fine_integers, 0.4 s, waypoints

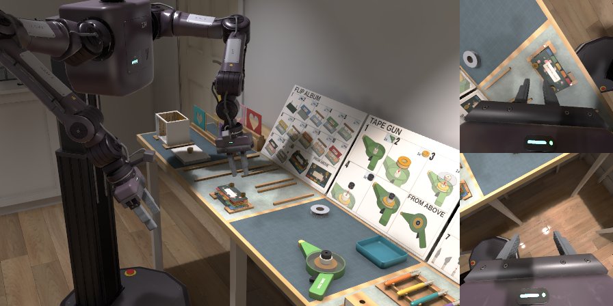R 372 -432 145, 47 17 -87, 35 -94 0, 71. L 472 -16 103, 21 -5 -98, -98 -4 -21, 27. Camera 899 -1436 771, -29 88 -38, 95 31 0
37166,-43250,14514,-29043,-5206,-7727,7123,47210,-1604,10322,-21730,20965,-2895,2721

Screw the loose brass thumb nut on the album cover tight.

37189,-43271,14491,-29043,-5206,-7725,7123,45354,972,13939,-22511,17954,-5426,2721
